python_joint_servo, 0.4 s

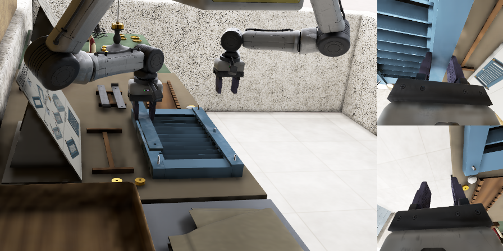R joints 8 46 -45 114 38 -85 67, 333 -266 920, 0 0 -100, 32 95 0, 46. L joints 16 32 -72 116 25 -90 55, 247 98 895, 0 0 -100, 32 95 0, 35. Torso joints 557. Base. Camera -997 763 1412, 78 -52 -36, -52 -85 9
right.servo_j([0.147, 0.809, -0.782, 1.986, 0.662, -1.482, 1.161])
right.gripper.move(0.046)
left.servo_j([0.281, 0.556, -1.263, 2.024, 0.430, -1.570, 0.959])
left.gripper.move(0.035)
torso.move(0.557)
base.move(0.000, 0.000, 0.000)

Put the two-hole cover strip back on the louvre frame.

right.servo_j([0.147, 0.809, -0.781, 1.985, 0.662, -1.481, 1.161])
left.servo_j([0.265, 0.518, -1.280, 1.963, 0.399, -1.537, 0.958])
left.gripper.move(0.000)
